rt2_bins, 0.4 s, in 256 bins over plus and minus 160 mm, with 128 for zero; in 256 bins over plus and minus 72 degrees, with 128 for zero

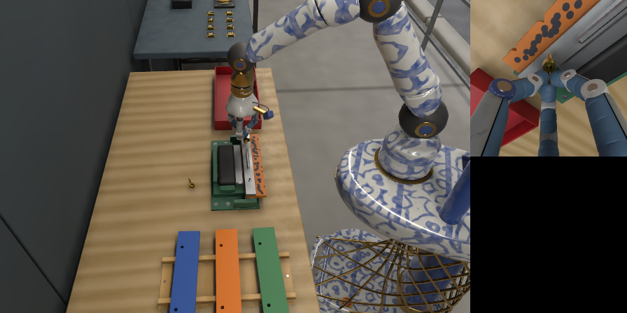R 515 77 73, 0 0 -100, 77 64 0, 0, tips 0 -8 147, 7 5 147, -5 3 145. Base. Camera 237 869 822, 25 -66 -71, -94 -35 -1

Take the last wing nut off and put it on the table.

0 129 128 136 128 128 128 255 128 128 128 128 128 128 128 128 128 128 128 128
